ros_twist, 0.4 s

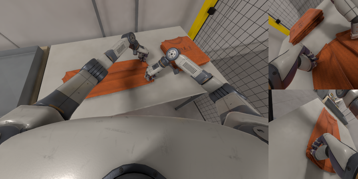R 480 -121 837, -1 2 -100, -25 97 2, 0, tips 15 44 121, 18 60 125, 3 57 125, -12 52 122, -28 54 109. L 670 -72 839, 1 -3 -100, -25 97 -3, 1, tips 15 -35 124, 22 -50 126, 5 -51 125, -13 -47 122, -28 -49 110. Base. Head 0 63. Camera 111 1 1394, 45 0 -89, 0 -100 0

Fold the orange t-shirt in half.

right_twist: {linear: {x: 0.000, y: 0.003, z: 0.014}, angular: {x: 0.00, y: 0.00, z: 0.00}}
right_gripper: {position: 0.000}
right_thumb: {thumb_x: 0.000, thumb_y: 0.000, thumb_z: 0.000}
right_index: {index_x: 0.000, index_y: 0.000, index_z: 0.000}
right_middle: {middle_x: 0.000, middle_y: 0.000, middle_z: 0.000}
right_ring: {ring_x: 0.000, ring_y: 0.000, ring_z: 0.000}
right_little: {little_x: 0.000, little_y: 0.000, little_z: 0.000}
left_twist: {linear: {x: -0.001, y: 0.001, z: 0.012}, angular: {x: 0.00, y: 0.00, z: 0.00}}
left_gripper: {position: 0.000}
left_thumb: {thumb_x: 0.000, thumb_y: 0.000, thumb_z: 0.000}
left_index: {index_x: 0.000, index_y: 0.000, index_z: 0.000}
left_middle: {middle_x: 0.000, middle_y: 0.000, middle_z: 0.000}
left_ring: {ring_x: 0.000, ring_y: 0.000, ring_z: 0.000}
left_little: {little_x: 0.000, little_y: 0.000, little_z: 0.000}
cmd_vel: {linear: {x: 0.000, y: 0.000}, angular: {z: 0.000}}
head: {pan: 0.00, tilt: 0.00}
